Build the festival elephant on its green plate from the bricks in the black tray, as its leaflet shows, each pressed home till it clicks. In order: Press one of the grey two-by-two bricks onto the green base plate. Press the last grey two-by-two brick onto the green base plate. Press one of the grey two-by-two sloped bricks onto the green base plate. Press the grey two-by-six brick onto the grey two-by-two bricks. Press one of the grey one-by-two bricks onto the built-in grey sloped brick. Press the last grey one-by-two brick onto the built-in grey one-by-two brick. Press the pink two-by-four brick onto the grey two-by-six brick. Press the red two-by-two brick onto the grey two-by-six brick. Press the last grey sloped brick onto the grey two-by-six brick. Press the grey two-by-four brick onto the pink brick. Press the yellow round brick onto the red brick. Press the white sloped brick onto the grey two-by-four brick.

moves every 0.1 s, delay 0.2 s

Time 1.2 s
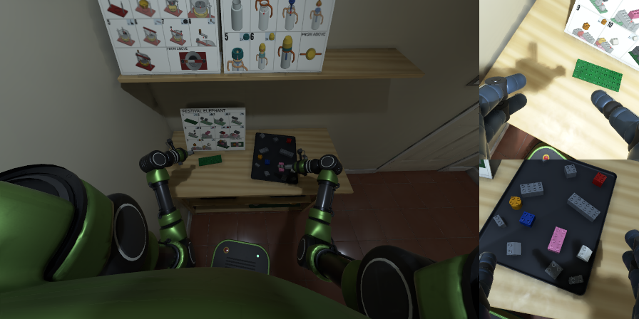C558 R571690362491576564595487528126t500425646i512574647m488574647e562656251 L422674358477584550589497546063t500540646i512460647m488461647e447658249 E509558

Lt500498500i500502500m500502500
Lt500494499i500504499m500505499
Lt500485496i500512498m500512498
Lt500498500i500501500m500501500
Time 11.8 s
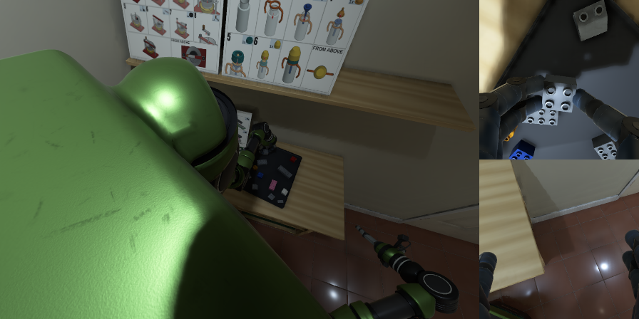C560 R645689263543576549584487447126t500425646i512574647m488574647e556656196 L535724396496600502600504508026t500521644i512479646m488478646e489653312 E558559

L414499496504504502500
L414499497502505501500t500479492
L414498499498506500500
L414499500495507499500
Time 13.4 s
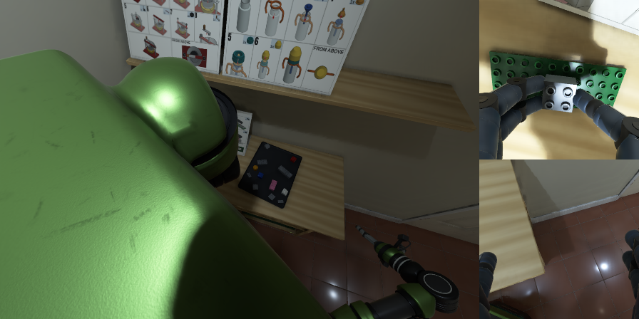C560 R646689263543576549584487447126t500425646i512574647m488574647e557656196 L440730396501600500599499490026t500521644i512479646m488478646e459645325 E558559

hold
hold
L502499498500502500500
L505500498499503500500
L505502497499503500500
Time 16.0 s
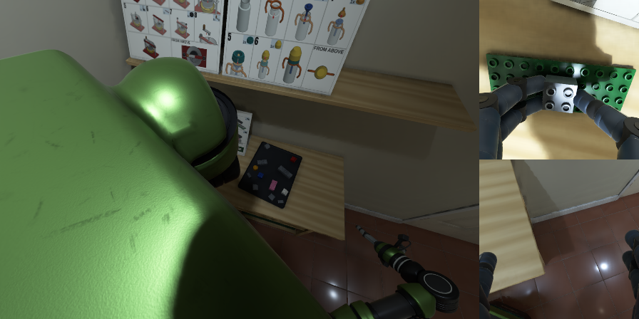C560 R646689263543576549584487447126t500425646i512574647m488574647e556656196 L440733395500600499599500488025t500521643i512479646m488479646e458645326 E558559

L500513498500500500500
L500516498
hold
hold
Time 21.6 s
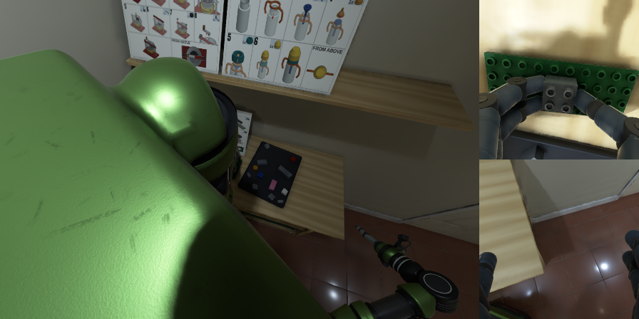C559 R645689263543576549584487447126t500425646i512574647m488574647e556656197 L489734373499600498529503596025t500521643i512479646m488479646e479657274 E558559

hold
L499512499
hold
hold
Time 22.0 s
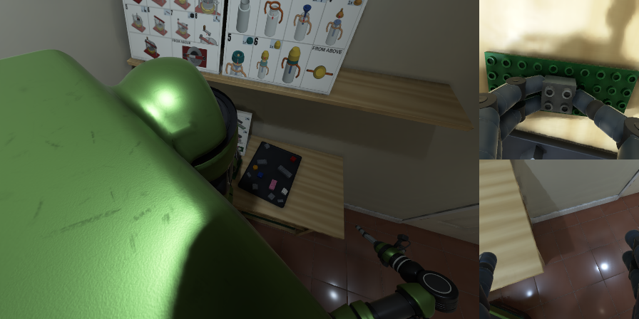C559 R645690264542576549584488447126t500425646i512574647m488574647e556656198 L489734374497600495528505596025t500520642i512478646m488478646e479657277 E558559

L499506499499500500500
L499501499500500500500t500481494i500518495m500517495
L499499499t500493499i500506499m500506499
Lt500501500i500499500m500499500
Li500499500m500499500
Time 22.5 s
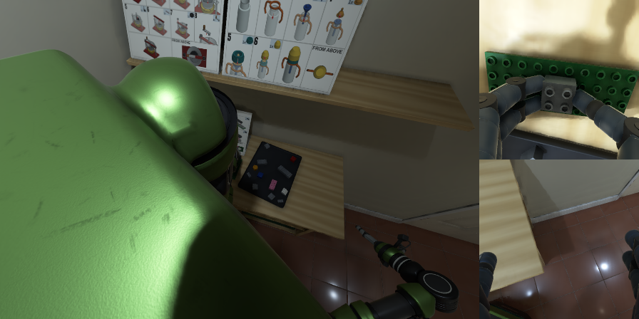C559 R645689264542576549584488447126t500425646i512574647m488574647e556656198 L489734373497600495528505596026t500521643i512478646m488478646e479657276 E558559

Lt500501499
hold
Lt500502500i500498500m500498500
L499495500
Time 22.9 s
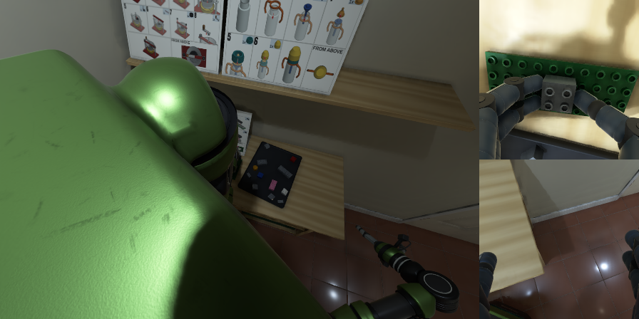C559 R645689263543576549584487447126t500425646i512574647m488574647e556656197 L489734373497600495528505596030t500523643i512476647m488476646e479657275 E558559

L500488499500501500500
L505478496501505500500i500497500m500498500
L512471490500511500500t500503502m500498500
L526470479500524500500t500504502
L539475467500538500500t500504502i500498500
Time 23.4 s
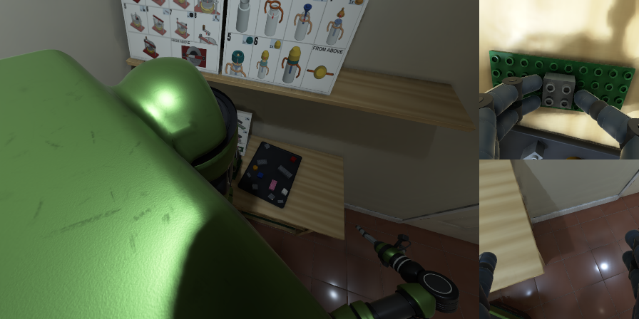C560 R645689263543576549584487447126t500425646i512574647m488574647e556656197 L489731372497600495530505595033t500524643i512474647m488474646e479657274 E558559

L549484458500549500500t500503501i500499500m500499500
L552492453499555499500
L553498451498557498500
L552501450497558497500
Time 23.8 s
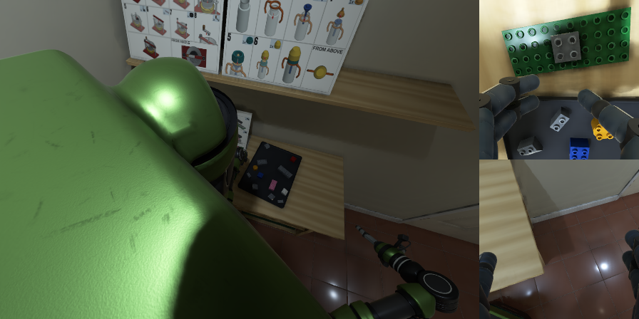C559 R645689263543576549584487447126t500425646i512574647m488574647e556656197 L500723364495600497560505580039t500528645i512472647m488472646e477656267 E558559

L552502450497559496500
L552501450497559495500
L552500450497559495500
L552501450498559495500
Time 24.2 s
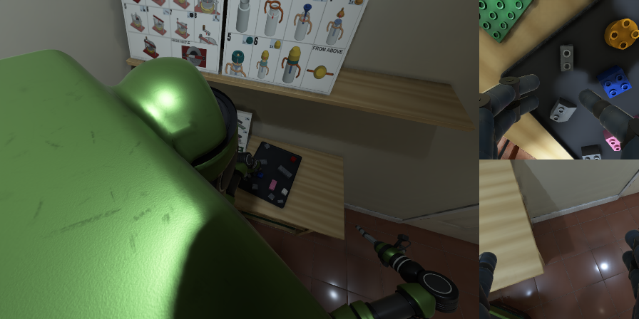C559 R645689263543576549584487447126t500425646i512574647m488574647e556656197 L517723349494600498595506530040t500529645i512472647m488472646e472655265 E558559

L551504450499558496500
L549507452500556497500
L540508460500546497500
L529508469499535498500
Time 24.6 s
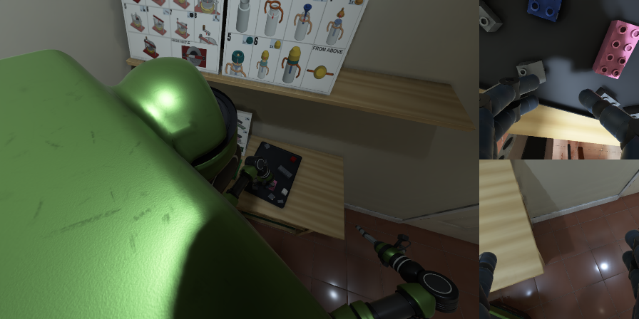C559 R645689263543576549584487447126t500425646i512574647m488574647e556656197 L533723334497600500594502466040t500529645i512472647m488472646e469656269 E558559

L517506481499521498500
hold
hold
hold
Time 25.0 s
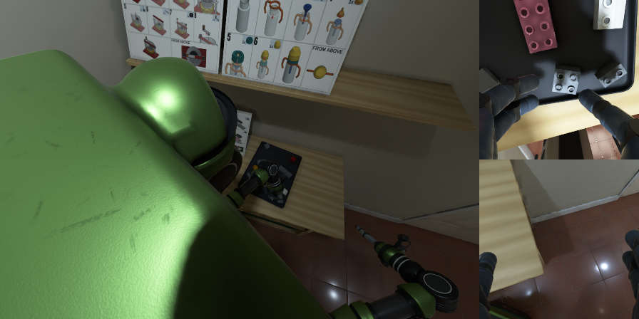C559 R645689263543576549584487447126t500425646i512574647m488574647e556656197 L544726323499600501571501429040t500529645i512472647m488472646e471657276 E558559

hold
hold
L500504500
L500508501
L500515501
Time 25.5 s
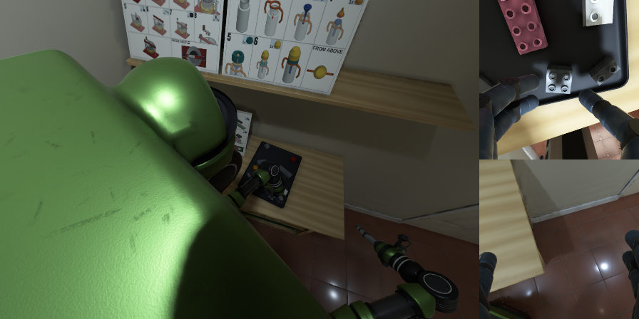C559 R645689263543576549584487447126t500425646i512574647m488574647e556656197 L545726322500600500568500427040t500529645i512472647m488472646e471657276 E558559

L499519501
L499519500
L499515500t500497500i500505500m500504500
L499509499t500496500m500505500
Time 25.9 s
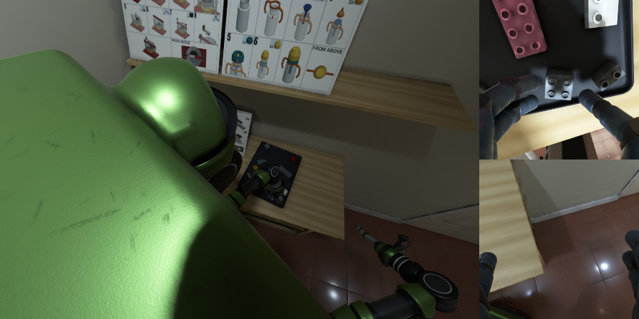C559 R645689263543576549584487447126t500425646i512574647m488574647e556656197 L545731322500600500568500427040t500529645i512472647m488472646e472657277 E558559

Li500505500
Lt500496500i500505500m500505500
Lt500496500i500505500m500505500
hold
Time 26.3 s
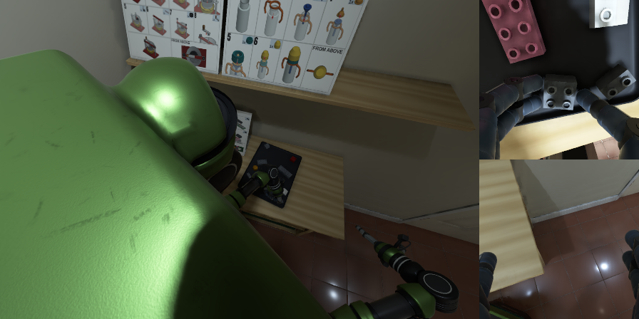C559 R645689263543576549584487447126t500425646i512574647m488574647e556656197 L545734322500600500569500427032t500526645i512476647m488476646e472657277 E558559

Lt500496499i500504499m500503499
Lt500485494i500512495m500511496
L499499500t500476489i500519492m500518493
L499493500m500518493
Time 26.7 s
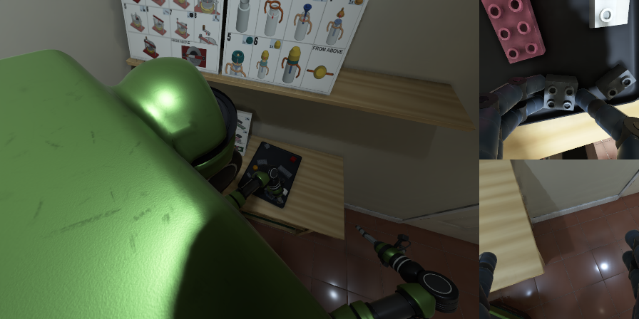C559 R645689263543576549584487447126t500425646i512574647m488574647e556656197 L545734322500600500569500427028t500523645i512479647m488479646e472657277 E558559

L499486500t500476490i500521492m500520493
L499479500t500476490i500522492m500521492
L499476499
L499481499
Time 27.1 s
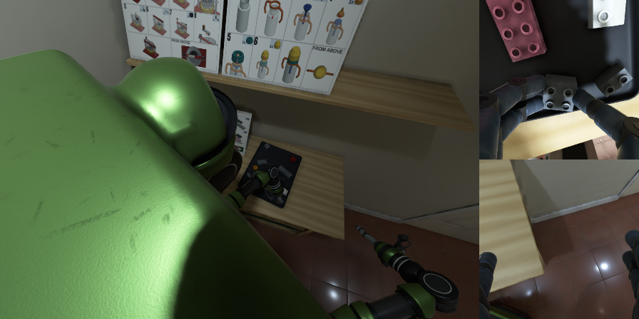C559 R645689263543576549584487447126t500425646i512574647m488574647e556656197 L545730322500600500568500427025t500521644i512479646m488479646e472657277 E558559

hold
hold
hold
hold
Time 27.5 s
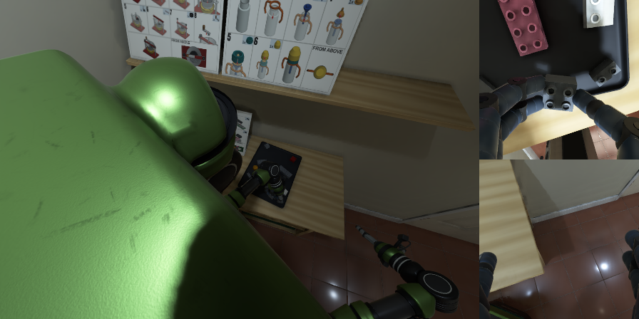C559 R645689263543576549584487447126t500425646i512574647m488574647e556656197 L545726322500600500568500427025t500521644i512479646m488479646e471657276 E558559

L494497507500498501500
L487494516501496501500
L473491534501492501500
L460490550502489502500
L450492564502487502500
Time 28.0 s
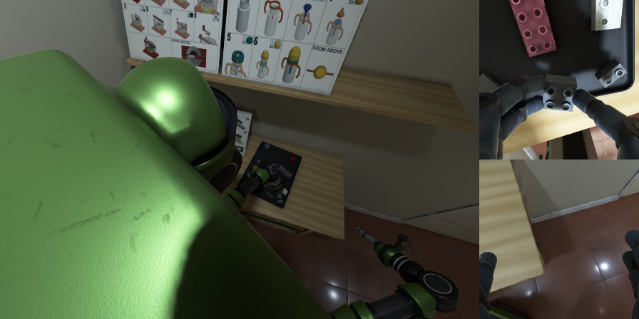C559 R645689263542576549584487447126t500425646i512574647m488574647e556656197 L543725325500600500570501429025t500521644i512479646m488479646e472657276 E558559

L446494571502486502500
L445497575501486502500
L446499577501485501500
L446501577502485501500
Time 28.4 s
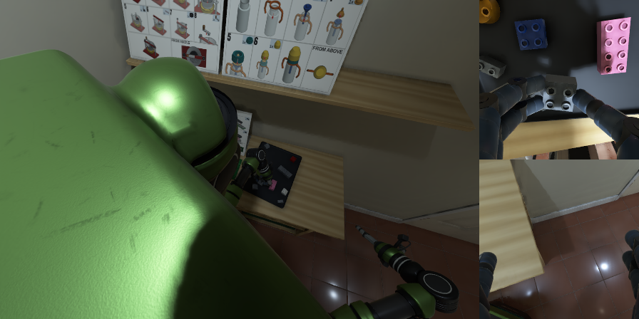C559 R645689263542576549584488447126t500425646i512574647m488574647e556656197 L529723345498600502579502439025t500521644i512479646m488479646e476657277 E558559

L444503576502485500500
L441506573501484500500
L440509568500483499500
L447509555499485499500
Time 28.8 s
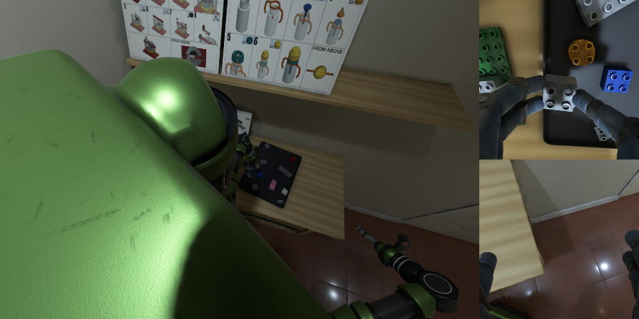C559 R645689263542576549584487447126t500425646i512574647m488574647e556656197 L512723369498600502588502453025t500521644i512479646m488479646e481657289 E558559

L458508540499488499500
L474505523499492499500
hold
hold
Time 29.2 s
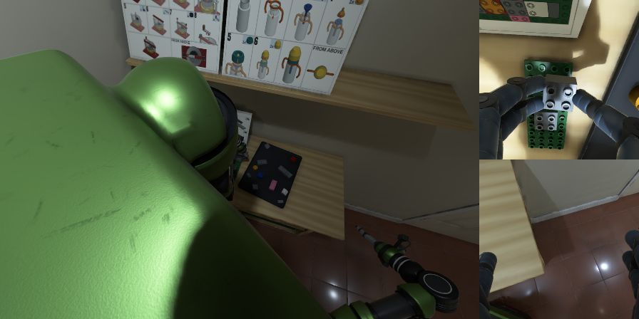C560 R645689263543576549584487447126t500425646i512574647m488574647e556656196 L495727386500600500595500469025t500521644i512479646m488479646e480655307 E558559

Lt500477491
hold
hold
hold
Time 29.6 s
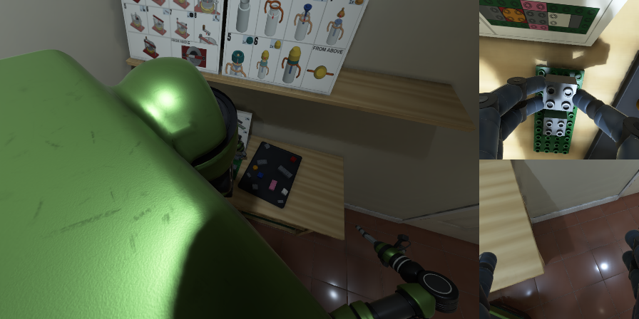C560 R645689263543576549584487447126t500425646i512574647m488574647e556656197 L494727388500600500595500470025t500521644i512479646m488479646e479654308 E558559

L499504499
L499509499
L499512499
L499512499
L500510499
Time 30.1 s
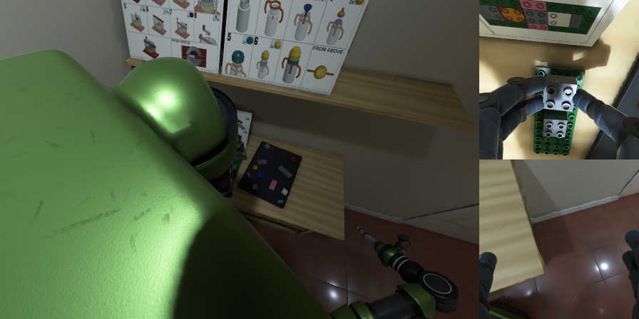C560 R645689263543576549584487447126t500425646i512574647m488574647e556656197 L494728387500600500595500470025t500522644i512479646m488479646e479654308 E558559

L500509499
L500509499
L499511499
L499511499
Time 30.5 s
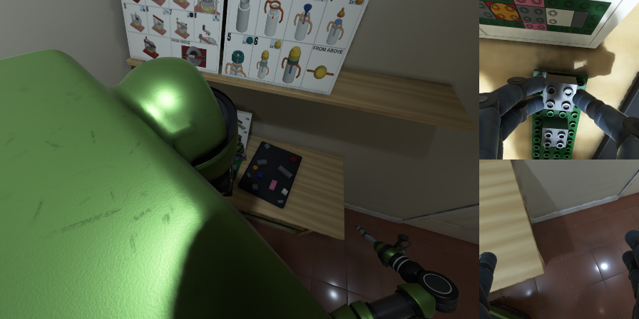C560 R645689263543576549584487447126t500425646i512574647m488574647e556656197 L494732387500600500595500470025t500522644i512479646m488479646e479654309 E558559

L499512498
hold
hold
L499509499t500475489
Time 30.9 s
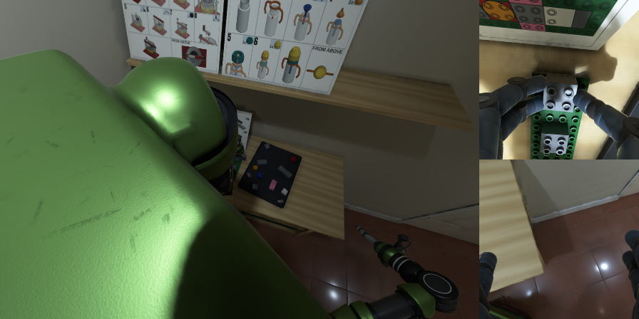C559 R645689263543576549584488447126t500425646i512574647m488574647e556656198 L494734388500600500595500470025t500522644i512480646m488480646e479654311 E558559

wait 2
L499504499500500500500
L499500499t500480492i500516494m500515495
Lt500493498i500506499m500505499
L499500499t500501500i500499500m500499500
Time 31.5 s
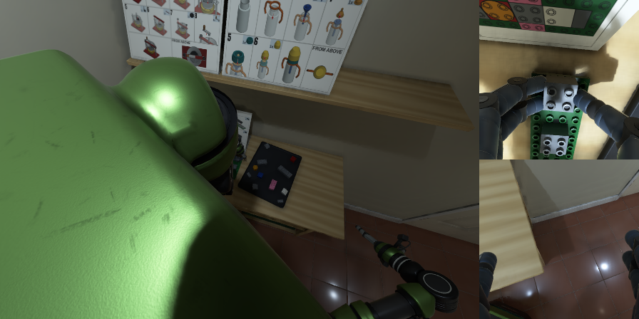C559 R645689264542576549584488447126t500425646i512574647m488574647e556656198 L494734389500600501595501470025t500522644i512480646m488480645e479654311 E558559

Lt500502500i500498500m500498500
Lt500502500
hold
L500498499t500503500i500497500m500497500
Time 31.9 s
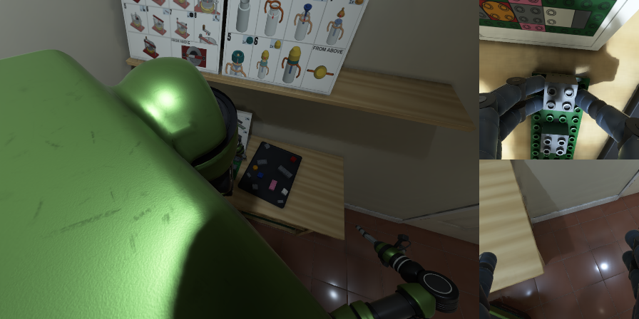C560 R645689263543576549584487447126t500425646i512574647m488574647e556656197 L494734387500600501595500470030t500524644i512478646m488477646e479654309 E558559

L500494499
L501487500i500496500m500497500
L506478503501497501500t500501500i500496500m500497500
L515470506502493502500t500502501m500497500
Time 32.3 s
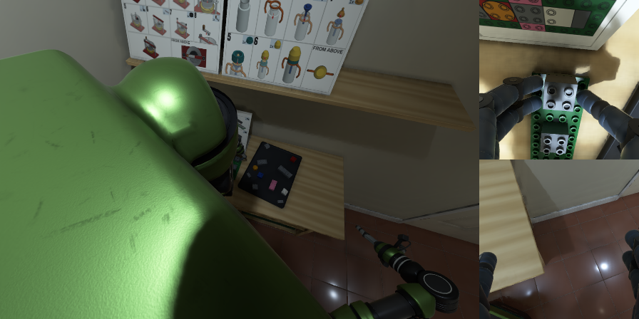C560 R645689263543576549584487447126t500425646i512574647m488574647e556656197 L494732388500600501595500470036t500527644i512475646m488475646e479654309 E558559

L533471514505486503500m500497501
L550476520508478503500
L564485527509472502500t500501501i500499501
L571492531510468500500
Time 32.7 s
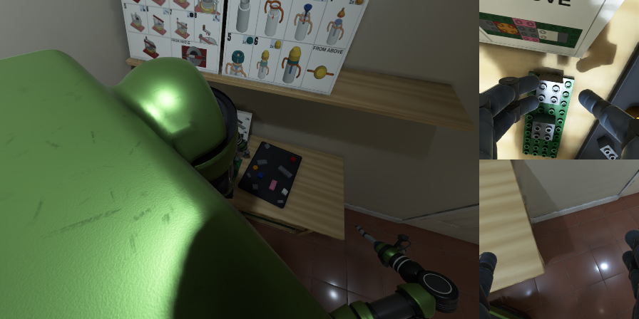C560 R645689263543576549584487447126t500425646i512574647m488574647e556656197 L502724392496600504598504482041t500529645i512472646m488471646e481655307 E558559

L574496536508466498500
L574499539506465497500
L572503541504465496500
L568506540503467496500
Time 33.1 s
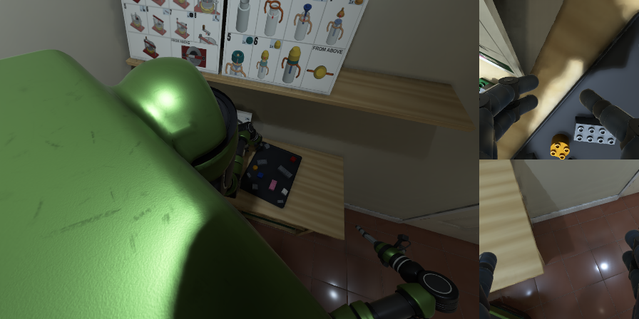C559 R645689263543576549584487447126t500425646i512574647m488574647e556656197 L522723401493599510599506514042t500530646i512471647m488471647e485654309 E558559

L556508532502474496500
L542507523502481497500
L524505513502489498500
hold
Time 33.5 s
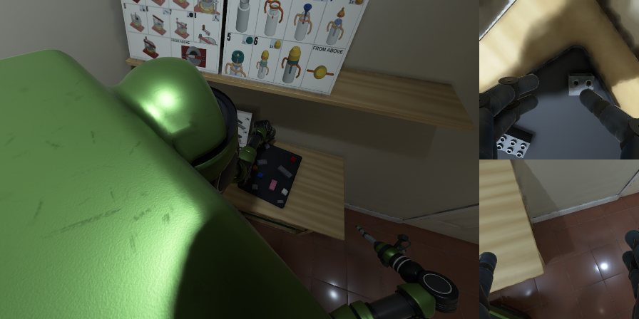C560 R645689263543576549584487447126t500425646i512574647m488574647e555656196 L543725414493599510588502548042t500530646i512471647m488471647e497647324 E558559

hold
hold
L500499499
hold
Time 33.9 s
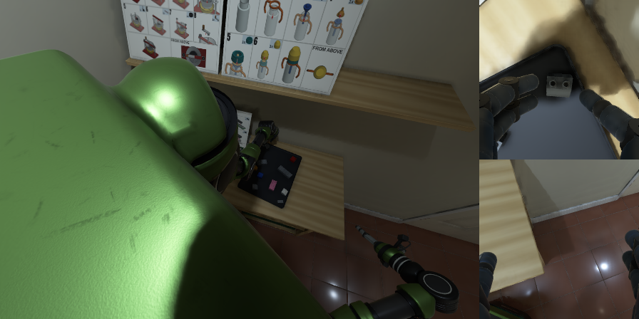C560 R645689263543576549584487447126t500425646i512574647m488574647e555656196 L546726416493599511585501552042t500530646i512471647m488471647e499645326 E558559

L500501499
L499504500
L499510500
L499516500
L498517499
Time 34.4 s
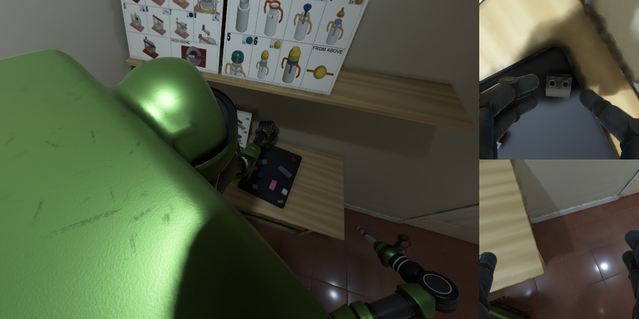C560 R645689263543576549584487447126t500425646i512574647m488574647e555656196 L546727416493599511585500552042t500530646i512471647m488471647e500645326 E558559

L496513497
L493508495
L491503494
L492501494
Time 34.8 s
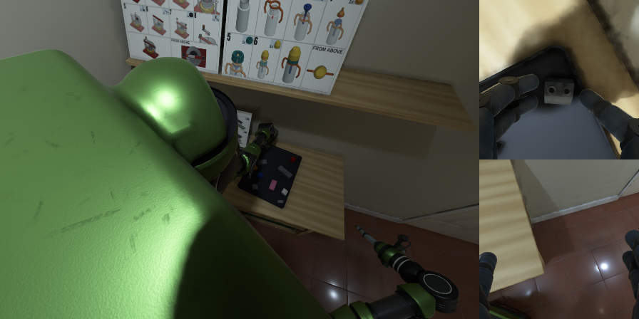C560 R645689263543576549584487447126t500425646i512574647m488574647e555656196 L546732416493599511585501552042t500530646i512471647m488471647e500644328 E558559

hold
L497499497
L499499498500499500500
hold
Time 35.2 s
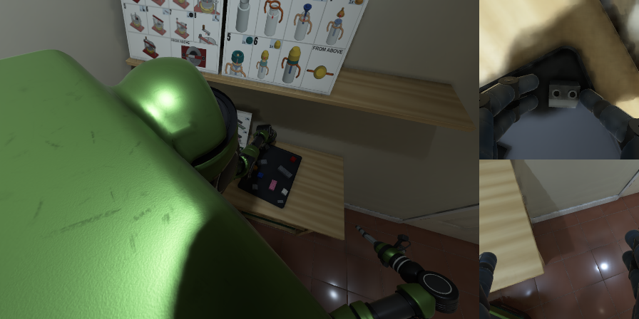C560 R645689263543576549584487447126t500425646i512574647m488574647e555656197 L544733415493599511585500552042t500530646i512471647m488471647e499645326 E558559

hold
hold
L500500499
L501501500
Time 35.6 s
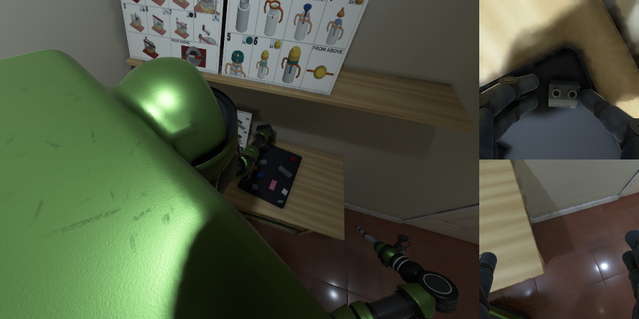C560 R645689263543576549584487447126t500425646i512574647m488574647e555656196 L544733414493599511585500553042t500530646i512471647m488471647e499645326 E558559

L501502500500499500500
L501503500t500496500i500505500m500504500
Lt500495500i500506500m500505500
Lt500495500i500506500m500505500
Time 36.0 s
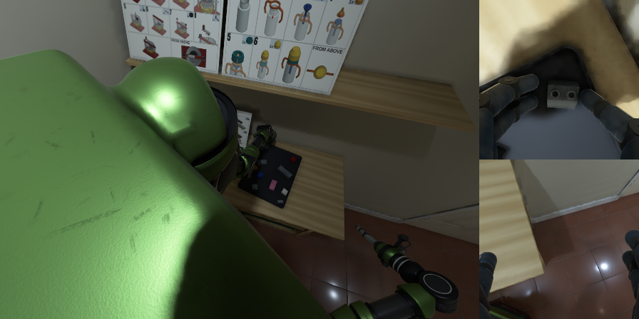C560 R645689263543576549584487447126t500425646i512574647m488574647e555656196 L544734415493599511584500554041t500529646i512472647m488471647e499645327 E558559

Lt500495500i500506500m500505500
Lt500495500i500505500m500505500
Lt500499500i500502500m500501500
Lt500490496i500509497m500507498
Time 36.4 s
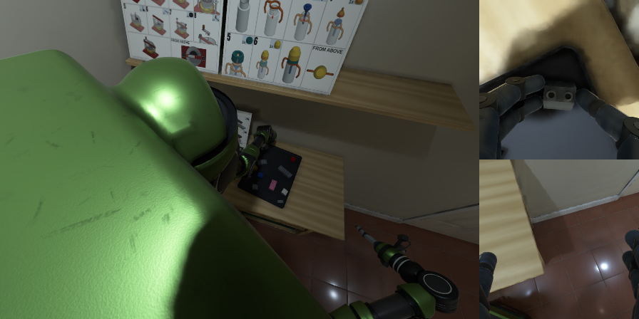C560 R645689263543576549584487447126t500425646i512574647m488574647e555656196 L544734415493599510584501554030t500524646i512477647m488477647e500645327 E558559

Lt500480492i500516494m500514495
L500498499t500478491i500518493m500516494
L500492499i500518493m500517494
L500485499
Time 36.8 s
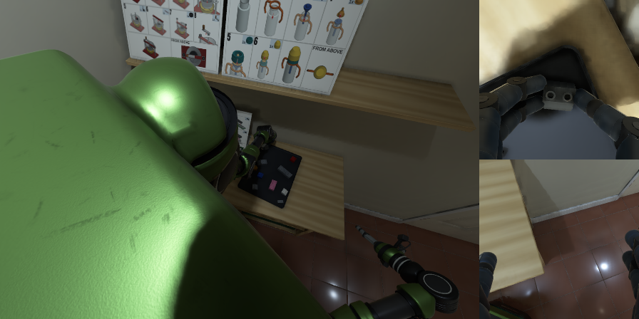C560 R645689263543576549584487447126t500425646i512574647m488574647e555656196 L544734415493599510584501554026t500521645i512479647m488478646e500645327 E558559

L499478498i500518493
L499475498
L499481498
L499488499
